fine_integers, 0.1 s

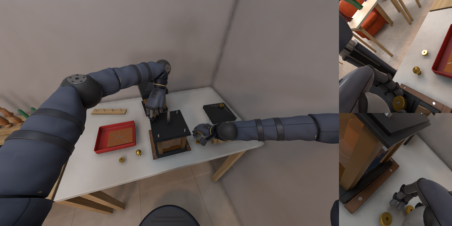R 479 -163 40, 0 0 -100, 89 45 0, 37, tips 14 21 125, 23 72 126, 6 73 125, -10 41 65, -21 39 59. L 530 75 179, -1 -2 -100, 95 -32 0, 20, tips 16 -29 125, 24 -65 125, 6 -63 125, -10 -42 58, -22 -41 52. Base. Head 0 45. Camera 131 -1 590, 71 0 -70, 0 -100 0
47871,-16347,3982,16388,26752,33,3665,1442,2086,12479,2332,7243,12559,627,7259,12523,-1017,4076,6547,-2108,3938,5939,53035,7479,17857,25472,18185,-231,2023,1587,-2865,12460,2393,-6464,12546,609,-6311,12486,-981,-4208,5780,-2150,-4127,5244,0,0,0,8,7819

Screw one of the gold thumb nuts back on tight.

47893,-16302,3999,16384,26749,26,3651,1458,2083,12477,2329,7248,12557,624,7264,12520,-1021,4075,6552,-2088,3951,5901,52977,7600,17838,25558,18198,-58,2555,1578,-2510,12456,2390,-6716,12543,609,-6667,12483,-985,-4207,5666,-2087,-4110,5262,14,-1,0,16,7830
